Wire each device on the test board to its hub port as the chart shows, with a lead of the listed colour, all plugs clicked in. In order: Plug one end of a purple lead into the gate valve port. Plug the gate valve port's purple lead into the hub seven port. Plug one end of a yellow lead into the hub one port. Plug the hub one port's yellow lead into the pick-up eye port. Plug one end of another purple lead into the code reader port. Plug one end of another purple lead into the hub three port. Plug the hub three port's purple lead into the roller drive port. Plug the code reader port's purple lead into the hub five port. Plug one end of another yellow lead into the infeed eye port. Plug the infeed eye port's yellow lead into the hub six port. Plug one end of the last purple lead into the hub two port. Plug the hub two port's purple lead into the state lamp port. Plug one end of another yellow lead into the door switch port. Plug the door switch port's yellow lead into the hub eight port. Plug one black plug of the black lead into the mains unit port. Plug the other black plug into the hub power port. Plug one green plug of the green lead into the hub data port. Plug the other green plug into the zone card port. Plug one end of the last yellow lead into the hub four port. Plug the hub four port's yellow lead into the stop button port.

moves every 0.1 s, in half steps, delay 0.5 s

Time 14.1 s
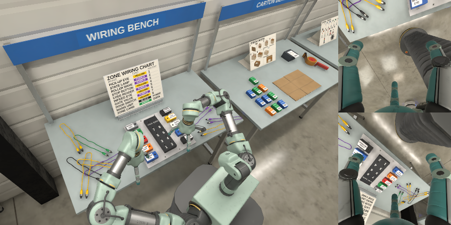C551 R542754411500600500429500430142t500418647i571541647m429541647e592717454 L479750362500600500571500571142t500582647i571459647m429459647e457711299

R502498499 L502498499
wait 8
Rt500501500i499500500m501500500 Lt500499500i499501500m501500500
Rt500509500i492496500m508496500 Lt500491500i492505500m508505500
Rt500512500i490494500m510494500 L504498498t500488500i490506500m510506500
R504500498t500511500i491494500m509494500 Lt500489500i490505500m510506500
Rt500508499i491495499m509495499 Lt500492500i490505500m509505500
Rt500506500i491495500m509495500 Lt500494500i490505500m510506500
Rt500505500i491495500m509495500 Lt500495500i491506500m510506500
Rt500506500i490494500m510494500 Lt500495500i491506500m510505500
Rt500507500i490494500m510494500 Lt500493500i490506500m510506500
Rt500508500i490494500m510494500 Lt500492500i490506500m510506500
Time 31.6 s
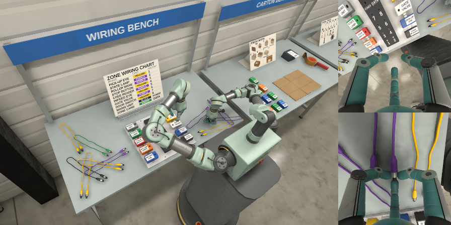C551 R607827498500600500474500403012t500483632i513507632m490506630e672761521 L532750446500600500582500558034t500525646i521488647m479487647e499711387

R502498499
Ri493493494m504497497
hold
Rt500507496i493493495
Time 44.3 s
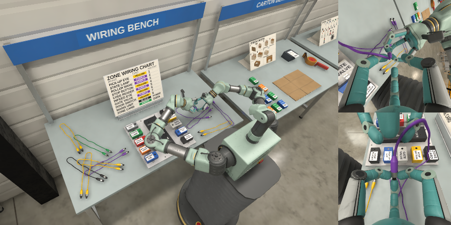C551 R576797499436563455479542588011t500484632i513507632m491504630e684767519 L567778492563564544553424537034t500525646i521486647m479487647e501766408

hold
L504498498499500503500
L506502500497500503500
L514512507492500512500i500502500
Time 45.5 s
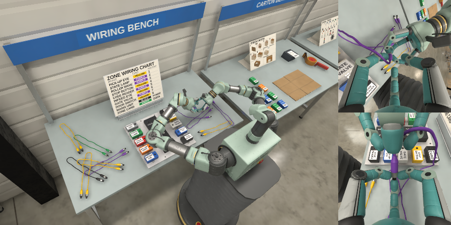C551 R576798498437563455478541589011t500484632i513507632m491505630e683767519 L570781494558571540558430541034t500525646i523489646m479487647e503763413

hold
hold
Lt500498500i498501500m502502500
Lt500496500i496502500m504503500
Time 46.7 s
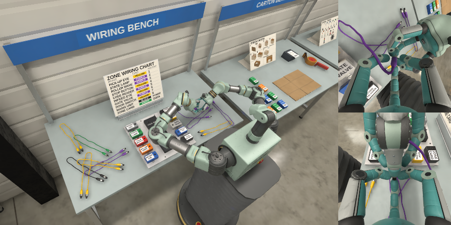C551 R576798499436563455478541589011t500484632i513507632m491505630e683767519 L572789496553577535563437544025t500521646i518490647m483490647e506763417

Lt500496500i500500499
hold
Lt500495497i491506495m509505496
Lt500490494i482510490m516510491
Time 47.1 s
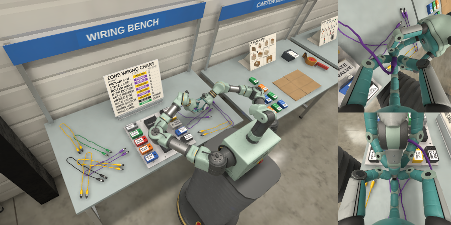C551 R576798499436563455478541589011t500484632i513508632m491505630e683767519 L572789496553577535563437544014t500516646i514492647m488493647e506763417

Lt500490494i482511490m517510491
Lm516509491
hold
hold
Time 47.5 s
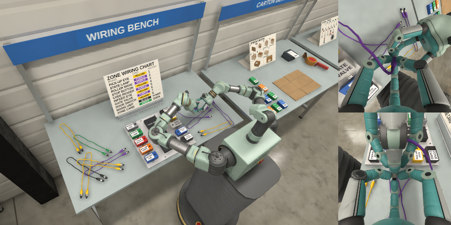C551 R576798499436563455478541589011t500484632i513508632m491505630e683767519 L572789496553577535563437544012t500512647i513492647m487492647e506763417

hold
hold
hold
hold
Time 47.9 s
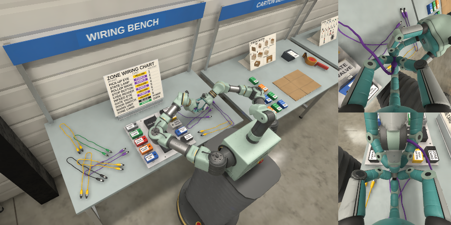C551 R576798499436563455478541589011t500484632i513507632m491505630e683767519 L572789496553577535563437544009t500512646i511494646m489494646e506763418

hold
hold
L502494495
L501494493
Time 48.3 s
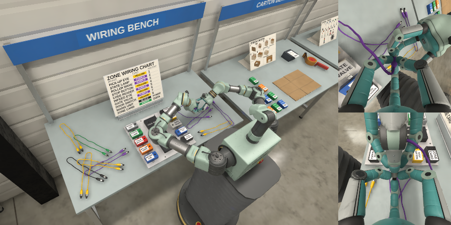C551 R576798499436563455478541589011t500484632i513507632m491505630e683767519 L572789496553577535563437544009t500512646i511494646m489494646e506763418

hold
Ri494492495m503498497
Rt500508495i493492494m504497496
Ri492491493m505497495 Lt500488493i481510488m517509489
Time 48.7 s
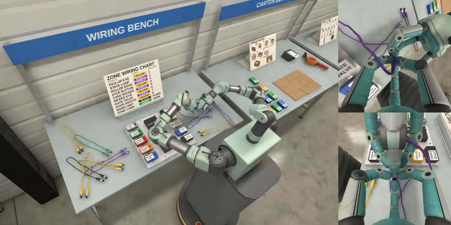C551 R576798499436563455478541589011t500484632i513507632m491505630e683767519 L572789496553577535563437544009t500512646i511494646m489494646e506763418

Rt500509494i491491492m506496495 Lt500486492i479511487m519511487
Ri491490492 Lt500485491i477512485m521512485
Lm521512486
hold
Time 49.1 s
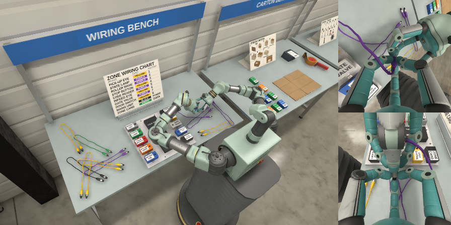C551 R576797498436563455478541589011t500484632i513507632m491505630e683767519 L572789496553577535563437544009t500512646i511494646m489494646e505763417

Rt500507496i492492494m505497497
Rt500503498i497497498m502499499
Rt500499500i501500500m499500500
Rt500498500i502501500m498501500
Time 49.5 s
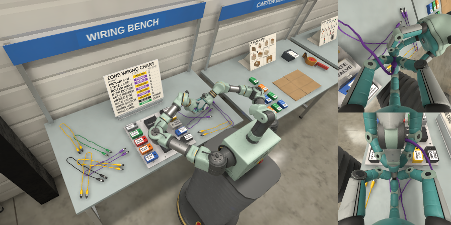C551 R576797498436563455478541589011t500484632i513507632m492504629e683767519 L572789496553577535563437544008t500511646i511494646m489494646e505763417

Rt500497500i503502500m497502500 Lt500487493i480511487m519510488
Rt500497500i503502500m496503500 Lt500490495i484509491m515508491
Rt500494500i505503500m492505502
Rt500494500i504503500m493505502
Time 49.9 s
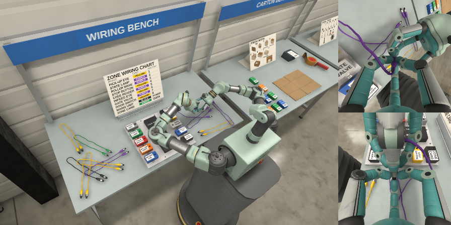C551 R576797498436563455478541589011t500483632i513507632m492504629e683767519 L572789496553577535563437544008t500511645i511494646m489494646e505763417

Rt500497500m494504502 Li483509490
Rt500501500m496502502
hold
Rm499501501
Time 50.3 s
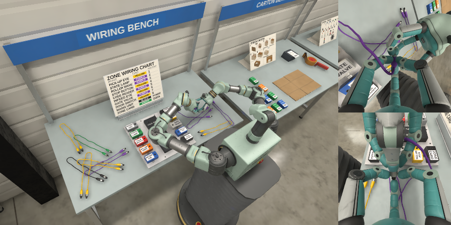C551 R576798499436563455478541589019t500480632i517509632m488506629e683767519 L572789495553577535563437544009t500512646i511494646m489494646e505763417

hold
hold
hold
R507496501
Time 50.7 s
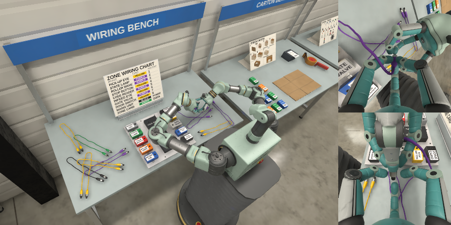C551 R576798499437563455478541589030t500476632i520511632m481511632e683767519 L572789495553577535563437544009t500512646i511494647m489494646e505763417

R516496506 L498496496
R538498519502502495500 L493488494498498501500
R560500529506504484500 L489480489496494500500
R592506540514510466500 L484472487484480498500
